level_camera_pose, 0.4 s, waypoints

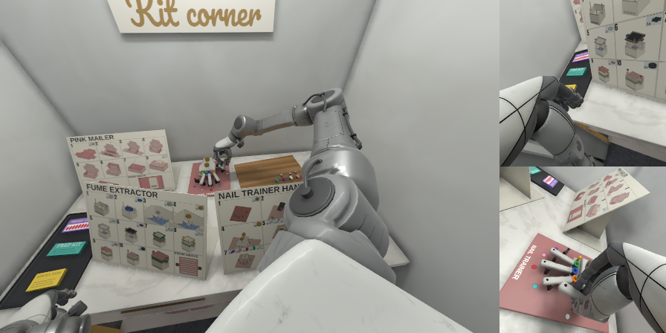R -130 546 647, 1 100 -1, -99 1 11, 11, tips 16 35 134, 25 63 135, 7 62 135, -11 47 60. L -413 527 58, 0 100 0, 80 0 -61, 104, tips 9 10 133, 25 -112 135, 6 -113 135, -11 -113 131. Base. Head -53 41. Camera 660, 0 66 75, 100 0 0
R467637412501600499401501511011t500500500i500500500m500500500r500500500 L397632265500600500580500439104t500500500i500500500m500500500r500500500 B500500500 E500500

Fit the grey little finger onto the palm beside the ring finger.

R436640408500600499404501528000t501523492i498489496m499489495 E501500
